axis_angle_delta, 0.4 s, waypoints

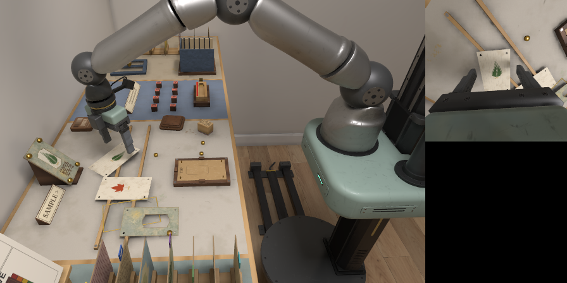R 675 -11 48, -11 0 -99, -80 60 9, 86. Base. Camera 445 642 574, -4 -78 -63, -100 4 1

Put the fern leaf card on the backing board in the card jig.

position: 0.2 0.1 -2.8; rotation: -0.02 -0.05 -1.00 0.4
base: 0.0 0.0 0.0
